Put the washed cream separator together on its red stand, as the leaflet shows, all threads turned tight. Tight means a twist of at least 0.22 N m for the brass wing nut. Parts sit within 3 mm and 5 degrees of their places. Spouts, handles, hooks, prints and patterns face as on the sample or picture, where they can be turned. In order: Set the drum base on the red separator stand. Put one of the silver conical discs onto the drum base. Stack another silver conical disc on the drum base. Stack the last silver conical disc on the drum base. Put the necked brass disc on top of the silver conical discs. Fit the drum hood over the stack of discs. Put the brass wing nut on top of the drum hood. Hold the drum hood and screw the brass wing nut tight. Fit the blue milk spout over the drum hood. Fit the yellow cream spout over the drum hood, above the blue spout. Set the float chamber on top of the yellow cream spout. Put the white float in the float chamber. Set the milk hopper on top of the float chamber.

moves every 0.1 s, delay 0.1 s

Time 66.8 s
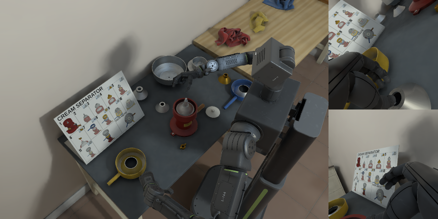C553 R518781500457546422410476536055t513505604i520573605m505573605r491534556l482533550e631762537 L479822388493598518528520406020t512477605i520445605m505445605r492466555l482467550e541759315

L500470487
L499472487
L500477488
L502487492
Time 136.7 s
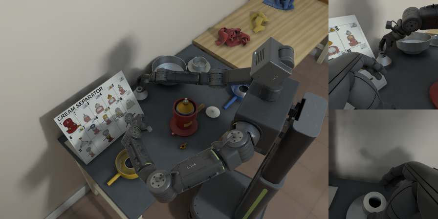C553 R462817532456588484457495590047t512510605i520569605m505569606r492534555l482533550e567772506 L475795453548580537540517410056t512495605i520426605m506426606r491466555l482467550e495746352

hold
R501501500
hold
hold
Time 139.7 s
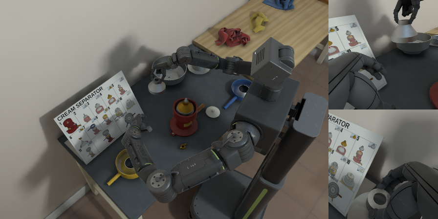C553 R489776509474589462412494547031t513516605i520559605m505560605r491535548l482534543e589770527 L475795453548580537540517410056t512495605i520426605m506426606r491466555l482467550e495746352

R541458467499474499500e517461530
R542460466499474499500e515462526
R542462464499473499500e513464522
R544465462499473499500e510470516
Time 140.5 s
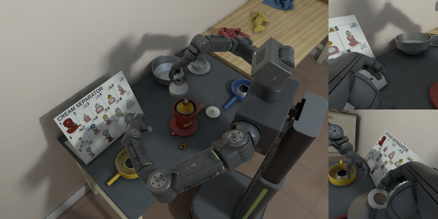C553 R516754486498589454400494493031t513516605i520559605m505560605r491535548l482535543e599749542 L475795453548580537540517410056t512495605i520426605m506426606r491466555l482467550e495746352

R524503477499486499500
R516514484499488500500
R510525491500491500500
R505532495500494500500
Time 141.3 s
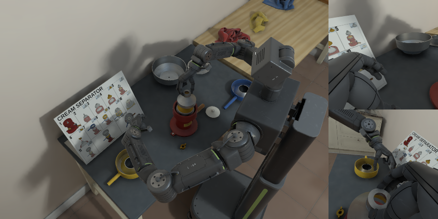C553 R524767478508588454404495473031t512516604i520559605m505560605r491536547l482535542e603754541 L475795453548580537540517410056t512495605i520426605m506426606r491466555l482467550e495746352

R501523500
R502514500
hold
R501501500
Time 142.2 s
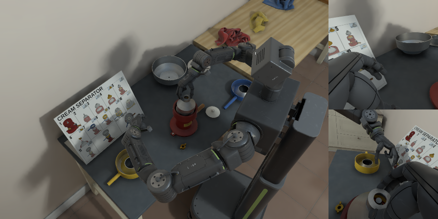C553 R524775478508589454404494473031t512516604i520559605m505560605r491536547l482535542e606758540 L475795453548580537540517410056t512495605i520426605m506426606r491466555l482467550e495746352

R501503498t501522494m500487495
R501505499
R501506499
R501507500
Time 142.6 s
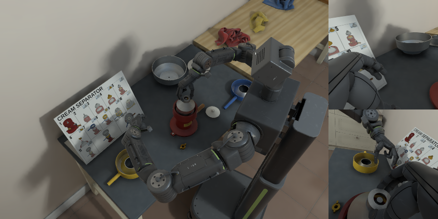C553 R524776477505590457404492473031t512515604i520559605m505560605r491536547l482535542e606758540 L475795453548580537540517410056t512495605i520426605m506426606r491466555l482467550e495746352

R501507500
R501507500
R501506499
R501506499
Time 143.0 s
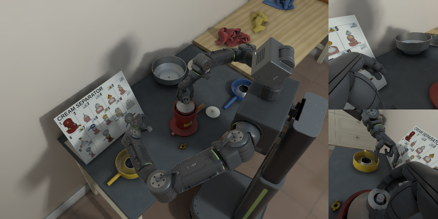C553 R524779478505590457404492473031t512515604i520559605m505560605r491536547l482535542e607759539 L475795453548580537540517410056t512495605i520426605m506426606r491466555l482467550e495746352

R501506499
R502505500
hold
hold
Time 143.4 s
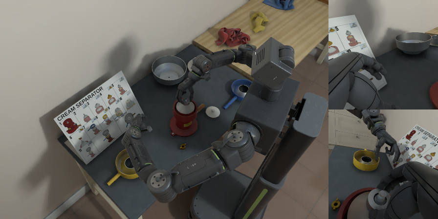C553 R524781477505590457404492473031t512515604i520559605m505560605r491536547l482535542e608760539 L475795453548580537540517410056t512495605i520426605m506426606r491466555l482467550e495746352

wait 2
Rt501512498i500495499m500493498
Rt500501500i500499500m500499500
Rt500499500i500501500m500501500
Rt500499500i500502500m500502500
Rt500499500i500502500m500502500
Rt500498500i500503500m500503500
Rt500496500i500506500m500506500r500499503l500499503
Rt500497500m500505500
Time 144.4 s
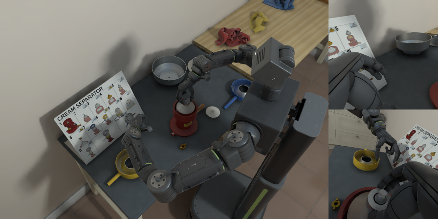C553 R524781477505590457404492473037t512512604i520562605m505563605r491536547l482535542e608760539 L475795453548580537540517410056t512495605i520426605m506426606r491466555l482467550e495746352

Rt500499500r500498506l501498505
Ri500502500l500499502
Rt500501500r500500503l501498503
Rr500500502
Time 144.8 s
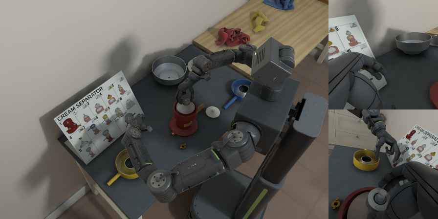C553 R524781477505590457404492473044t512510604i520567605m505568605r491534552l482534547e608760539 L475795453548580537540517410056t512495605i520426605m506426606r491466555l482467550e495746352

R500495501r500500502l501499502
R500488503
R501479507l500500501
R502473511r500500501
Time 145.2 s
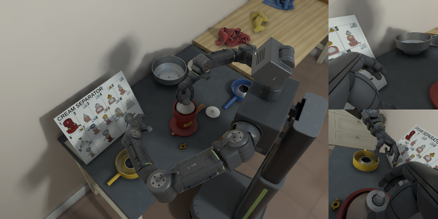C553 R524779478505590457404492473044t512511604i520567605m505568605r492534555l482532549e607760539 L475795453548580537540517410056t512495605i520426605m506426606r491466555l482467550e495746352

R506472516499501500500
R510477519498502501500l500501501
R517486525497503501500
R524496530497503501500
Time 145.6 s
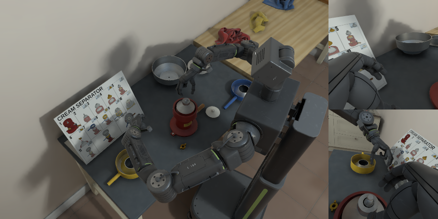C553 R525771483504590456404492474044t512511604i520567605m505568605r492534555l482533550e609755541 L475795453548580537540517410056t512495605i520426605m506426606r491466555l482467550e495746352

R531504537496504501500
R538510543494505502500
R543512548494506502500
R545513550493506502500
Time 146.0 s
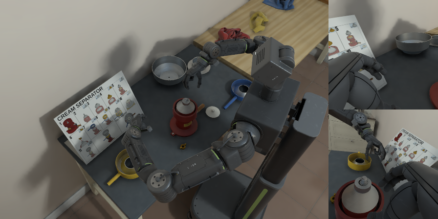C553 R535772495500587451403489479044t512511604i520567605m505568605r492534555l482533550e625751543 L475795453548580537540517410056t512495605i520426605m506426606r491466555l482467550e495746352

R546514551494506502500
R545514551494506502500
R543513549494505501500
R540512545494505501500
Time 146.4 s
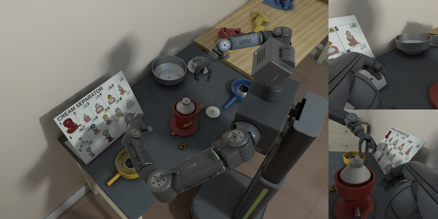C553 R549777511495583445402485486044t512511604i520567605m505568605r492534555l482533550e646736542 L475795453548580537540517410056t512495605i520426605m506426606r491466555l482467550e495746352

R534509538495504501500
R526507530497504502500
R517504519498502501500
R510502510
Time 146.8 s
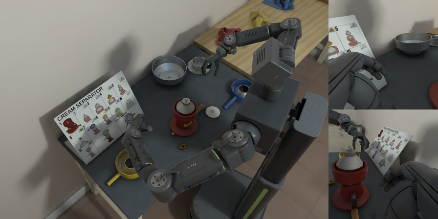C553 R560780523491580441402483492044t512511604i520567605m505568605r492534555l482533550e653722539 L475795453548580537540517410056t512495605i520426605m506426606r491466555l482467550e495746352

hold
R502500500500500500500
hold
hold
hold
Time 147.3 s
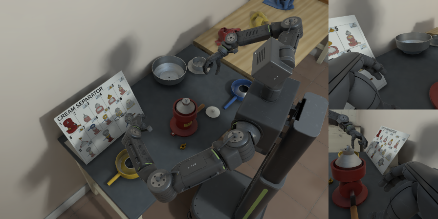C553 R561780525490580440402483493044t512511604i520567605m505568605r492534555l482533550e653720539 L475795453548580537540517410056t512495605i520426605m506426606r491466555l482467550e495746352

B498505498
B494514494
B490525489
B486534485
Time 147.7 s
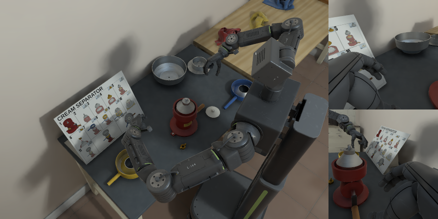C553 R562781523490579440402483494044t512511604i520567605m505568605r492534555l482533550e654720536 L475795452548580536539517410056t512495605i520426605m506426606r491466555l482467550e494746350

B482543481
B479551478
B477557475
B475562473
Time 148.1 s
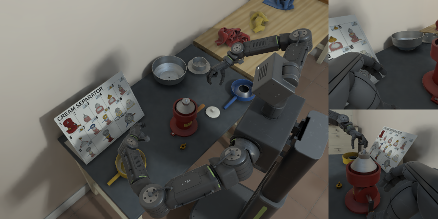C553 R565780504486580441402483499044t512511604i520567605m505568605r492534555l482533550e657720515 L474795438550580533534517408056t512495605i520426605m506426606r491466555l482467550e488746338

B474565471
B474566471
B474565471
B475562472
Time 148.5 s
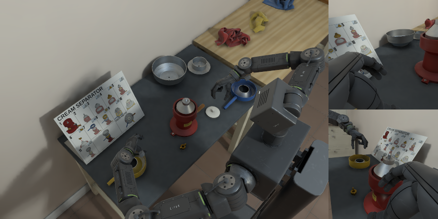C553 R567780479481580443402483508044t512511604i520567605m505568605r492534555l482533550e660720483 L471795420553580529526517405056t512495605i520426605m506426606r491466555l482467550e477746320

B477558474
B479552477
B481545480
B484537483
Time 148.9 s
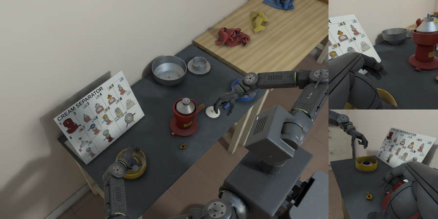C553 R567780456477580444403483515044t512511604i520567605m505568605r492534555l482533550e661720453 L467795405555580525519517403056t512495605i520426605m506426606r491466555l482467550e466746304

B488528488
B493518492
hold
hold
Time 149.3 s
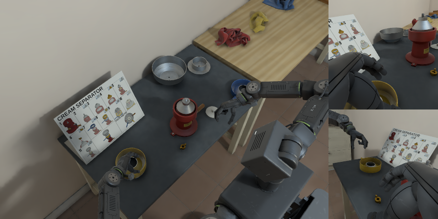C553 R567780446476580445403483518044t512511604i520567605m505568605r492534555l482533550e660720436 L465795398556579524516517403056t512495605i520426605m506426606r491466555l482467550e460746296

hold
hold
hold
hold
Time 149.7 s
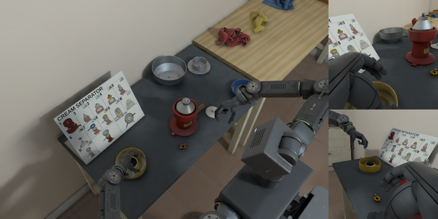C553 R567781447476580445403483518044t512511604i520567605m505568605r492534555l482533550e660720437 L466795400556580523516517403056t512495605i520426605m506426606r491466555l482467550e460746296

hold
hold
hold
R501499499
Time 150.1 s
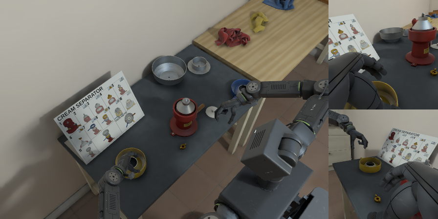C553 R567780447476580445403483518044t512511604i520567605m505568605r492534555l482533550e660720437 L466795399556580523516517403056t512495605i520426605m506426606r491466555l482467550e460746296

hold
hold
hold
R495503499501503499500t500503500i500497500m500497500 Lt500504500i500496500m500496500
R489508498502505497500i500499500m500498500 Lt500508500i500492500m500492500
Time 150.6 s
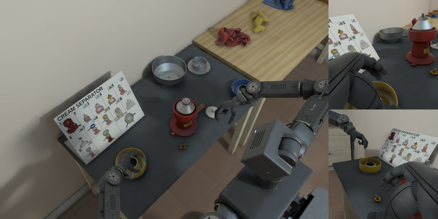C553 R567780447476580445403483518044t512511604i520567605m505568605r492534555l482533550e660720437 L466795399556580523516517403056t512495605i520426605m506426606r491466555l482467550e460746296

R480515496503510495500t501511499i499495500m500495499r500500499l500500499
R473520495505513493500t500503500i500497500m500497500r500499500l501500500
R467523495506517492500t501507499i499495500m500495499r500500499l500500499
R463525494507519492500t500498500i500499500m500500501r500500501l501500500
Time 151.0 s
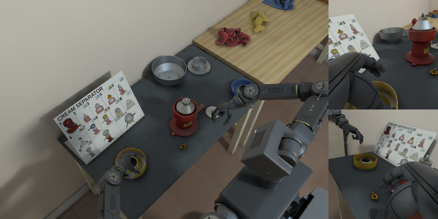C553 R562785446475582449404487525033t513518604i520564605m505563605r492534555l482533550e659724438 L466795399556580523516517403071t512503605i520419606m506419606r491466555l482467550e460746296

R460526495507520492500m500501500
R458526495508520492500
R458526496508521491500i500501500
R457526496508522491500
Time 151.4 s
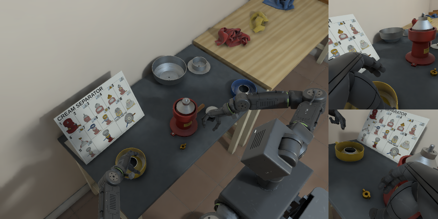C553 R550794445475588460410495543034t513517604i520562605m505563605r492534556l483533550e654740440 L466795399556580523516517403071t512503605i520419606m506419606r491466555l482467550e460746296

R458527497508522491500
R458527496509522491500
R459528496509521491500
R461530495508521491500
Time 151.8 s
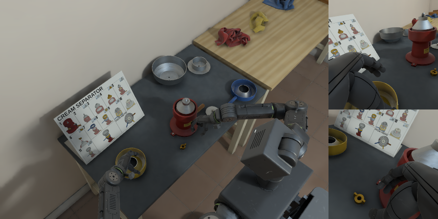C553 R536803444477593473422499563034t513516604i520563605m505563605r492534556l483533550e641760440 L466795399556580523516517403071t512503605i520419606m506419606r491466555l482467550e460746296

R467532495507519491500
R475534494506516492500
R485531495505511494500
R492526496
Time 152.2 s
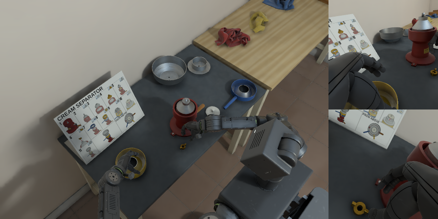C553 R525813444481597484437500578035t513516604i520563605m505563605r492534556l483533550e624776436 L465795399556580523516517403071t512503605i520419606m506419606r491466555l482467550e460746296

R497517497
R500509498
hold
hold
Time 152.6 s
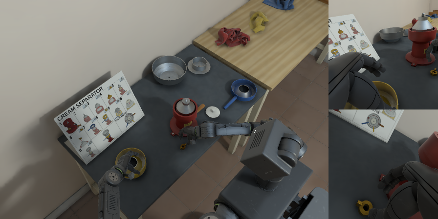C553 R523820443483598488441500581035t513516604i520563605m505563605r492534556l483533550e620780433 L466795399556580523516517403071t512503605i520419606m506419606r491466555l482467550e460746296

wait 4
L502499500
hold
hold
hold
R500508500
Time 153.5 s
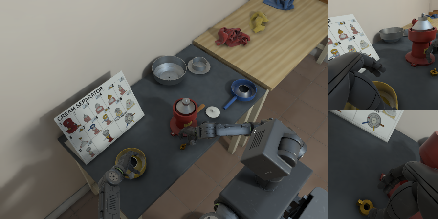C553 R523820443483598488441500581035t513516604i520563605m505563605r492534556l483533550e620780433 L466795399556580523516517403071t512503605i520419606m506419606r491466555l482467550e460746296

R499517499
R498526498499501500500
R498529498
R498526497
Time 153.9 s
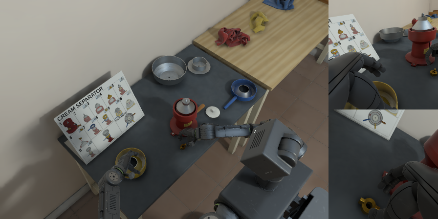C553 R522824443483598488441500581035t513516604i520563605m505563605r492534556l483533550e620781432 L466795399556580523516517403071t512503605i520419606m506419606r491466555l482467550e460746296

R499520498
R499511498
R500505499
hold
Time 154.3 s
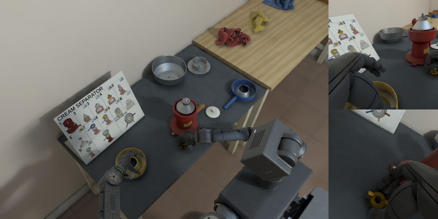C553 R522832442483598487442501581035t513516604i520563605m505563605r492534556l483533550e619784429 L466795399556580523516517403071t512503605i520419606m506419606r491466555l482467550e460746296

R501500500
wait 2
Rt500504500i500496500m500495500
hold
Ri500496500
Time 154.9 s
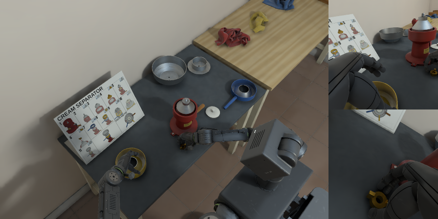C553 R521832442483598487442501581031t513518604i520561605m506562605r492534556l483533550e619784429 L466795399556580523516517403071t512503605i520419606m506419606r491466555l482467550e460746296

Rt500503500i500496500m500495500
Rt500503500i500496500m500495500
Ri500496500
Rt500499500i500495500m499500500
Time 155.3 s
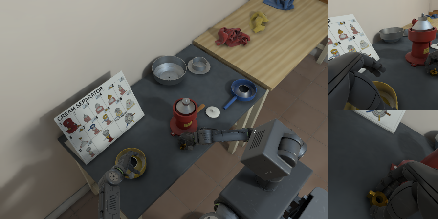C553 R521832442483598487442501581023t513521604i520557605m506556605r492534556l483533550e619784429 L466795399556580523516517403071t512503605i520419606m506419606r491466555l482467550e460746296

Ri500499500m500499500
Rt500507499i500498499m500497499r500500499
Rt501514497i499496498m500494498r500500497l500500498
hold
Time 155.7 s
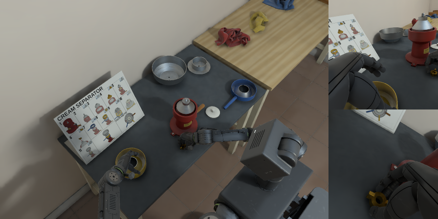C553 R521832442483598487442501581022t513521604i520555605m505555605r492534555l483533550e619784429 L466795399556580523516517403071t512503605i520419606m506419606r491466555l482467550e460746296

Ri499494499m500494498l500500498
Rt501512497r500500498l500500498
Rm500493498r500500498 Le502507500
Rt501513497i499493498r500500498l500500498 Le503511500
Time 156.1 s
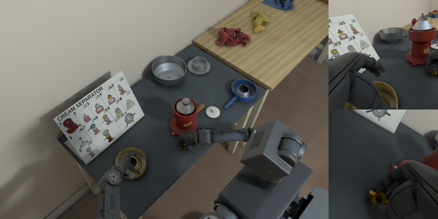C553 R521832442483598487442501581020t513522604i520555605m505555605r492534552l482533547e619784429 L466795399556580523516517403071t512503605i520419606m506419606r491466555l482467550e460746296

R501494500r500500498e499496504 L504498504500499499500
R501487500t501514496r500500498l500501498e499494507 L509496510500496499500
R501473500r500500498 L517494520501492497500
R503460500r500501498l500501498 L526492530501488496500
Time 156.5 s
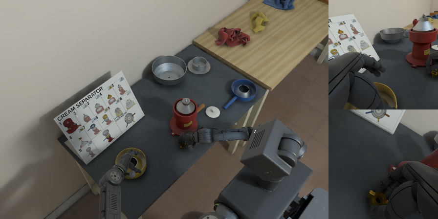C553 R521830442483598487442500581020t513522604i520555605m505555605r492533550l482534545e619783430 L467795401556579524518517403071t512503605i520419606m506419606r491466555l482467550e460749296

R507451501t501515496 L532491537501486494500
R510447503i499492498m499492497 L534490540501485494500
R513448503500499500500t501517495r500501499l500501499 L533490539502485494500
R514451504e508475521 L532490536502486494500
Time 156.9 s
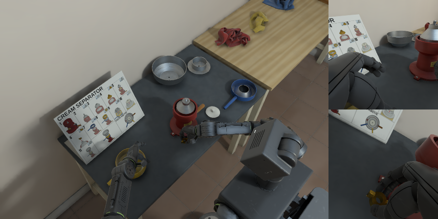C553 R523815443483598488442500582020t513522604i520555605m505555605r492534548l482534544e620779434 L476792413556576533534516407071t512503605i520419606m506418606r491466555l482467550e459746303

R514454505e508468525 L531489533502488494500e502503528
R513456506i499492497r499501499e508463527 L529490531502488494500e509527522
R513452509e508456528 L530490535502486494500e516544523
R514444513e509447529 L533489541502483493500e523552531
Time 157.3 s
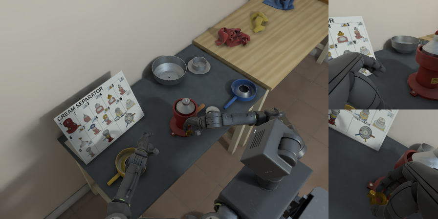C553 R527800445483598488441500581019t513523604i520554605m504554605r492535547l482535543e623771441 L486789424556572542547515413071t512503605i520419606m506418606r491466555l482467550e459744312

R513439520e509440528 L537488547502480493500e530554540
R510438527e508438525 L539487550502478492500e536550548
R505444534e505444519 L541486551502478492500e541543553
R499452538e500453514 L541486551503478491500e545536556
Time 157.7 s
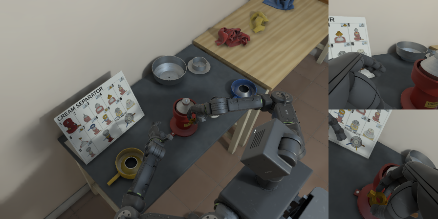C553 R531782451483598488441500581019t513523604i520554605m504555605r491536547l481535543e626753450 L498785440552566554565511424072t512503605i520419606m506418606r491466555l482467550e467760324

R492461544e494463511 L542487550503479492500e550528558
R487467549e487474509 L542488550502479492500e553520559
R485474548 L540490548502480492500e555513556
R486481542 L537495545501482493500e552504552
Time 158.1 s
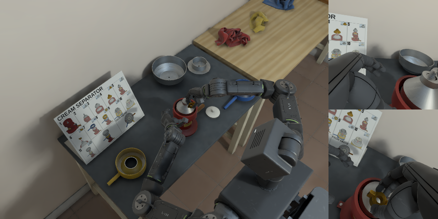C553 R529769466483598487441501581019t513523604i520554605m504555605r491536547l481535543e626739454 L511781457544560567581506441072t512503605i520419606m506418606r491466555l482467550e481770342

R488492532 L531501539501484494500e543495544
R491502522 L525508532501487496500e533489537
R494512512 L518511525501491497500e522485529
R497518506 L512513519e514485522
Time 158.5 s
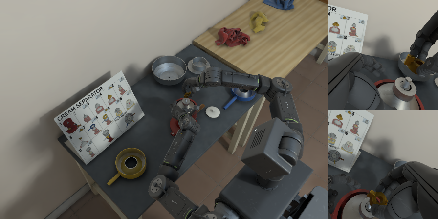C553 R525767477483598487441501581019t513523604i520554605m504555605r491536547l481535543e621737455 L521782470536557574590501456072t512503605i520419606m506418606r491466555l482467550e496770357

R499517501 L508512515e509485517
L506511512500499500500e508488514
L504508508e507491510
Le505495506
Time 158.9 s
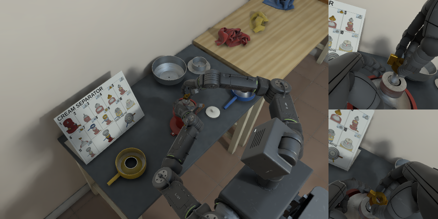C553 R524772478483598487441501581019t513523604i520554605m504555605r491536547l481535543e621739455 L523786476534556575591500459072t512503605i520419606m506418606r491466555l482467550e500766363

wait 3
R500499499
hold
hold
L499499498
hold
hold
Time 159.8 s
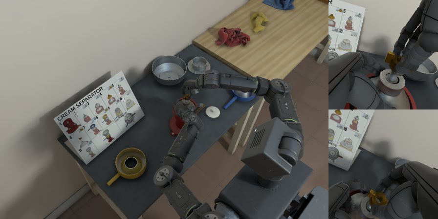C553 R525772478483598487441500581019t513523604i520554605m504555605r491536547l481535543e621739455 L524787477534556575591500459072t512503605i520419606m506418606r491466555l482467550e501765364

hold
R500499498501500500500
R500500497504500500500
R499501496506500499500
R499503496506500499500
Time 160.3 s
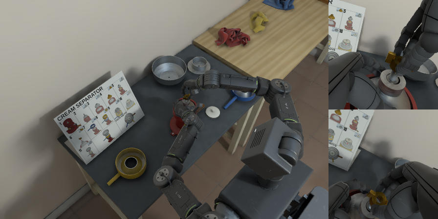C553 R524772478483598488441500581019t513523604i520554605m504555605r491536547l481535543e621739455 L524787477534556575591500459072t512503605i520419606m506418606r491466555l482467550e501765364

R499505497t500516495i498492498m501491496
R500506498
R500506498
R500506498
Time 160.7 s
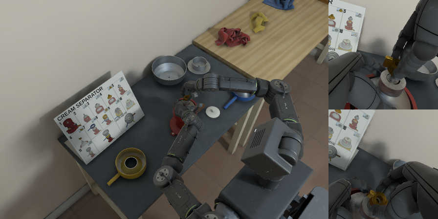C553 R524774478484598493441496581019t513522604i520555605m506554605r491536547l481535543e621740455 L523787476534556575591500459072t512503605i520419606m506418606r491466555l482467550e501765364

R500506498m499492497
hold
hold
hold
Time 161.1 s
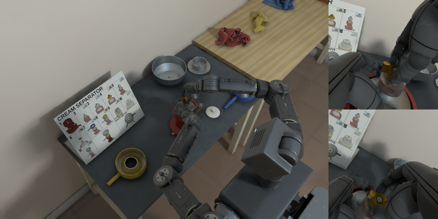C553 R524776477484598493441496581019t512522604i519555605m505554605r491536547l481535543e621741454 L524787476534556575591500459072t512503605i520419606m506418606r491466555l482467550e501765364

R501497499499500504500
R501494499499500507500
R501493499
hold
